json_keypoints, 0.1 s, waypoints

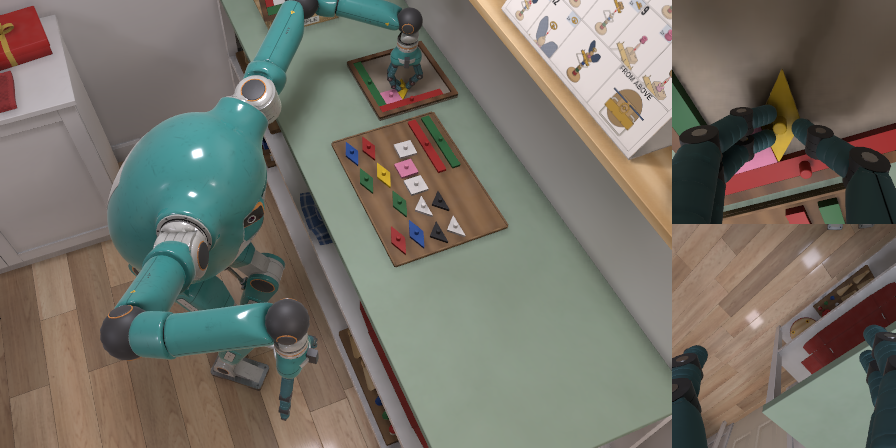R 407 -452 247, 0 0 -100, 0 100 0, 126, tips 0 -75 146, 12 74 147, -12 74 147. L 407 596 34, 0 0 -100, 97 24 0, 12, tips 0 15 145, 12 -14 146, -12 -14 146. Base. Camera 620 -884 1443, -16 54 -82, 96 26 -1
{"right": {"points": [407.1, -452.1, 366.8, 407.1, -525.2, 246.8, 407.1, -379.1, 246.9], "thumb": [0.0, -74.9, 145.6], "index": [11.5, 73.6, 146.7], "middle": [-11.5, 73.6, 146.7]}, "left": {"points": [407.4, 595.6, 154.0, 423.1, 599.6, 34.0, 391.6, 591.7, 34.0], "thumb": [0.0, 15.3, 145.5], "index": [11.5, -14.3, 146.5], "middle": [-11.5, -14.2, 146.2]}, "base": [0.0, 0.0, 0.000]}

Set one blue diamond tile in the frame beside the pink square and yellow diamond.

{"left": {"points": [407.7, 595.8, 154.1, 423.6, 599.8, 34.0, 391.3, 591.7, 34.1], "thumb": [0.0, 15.9, 145.4], "index": [11.5, -15.2, 146.5], "middle": [-11.5, -15.0, 146.2]}, "base": [0.1, -0.3, -0.001]}
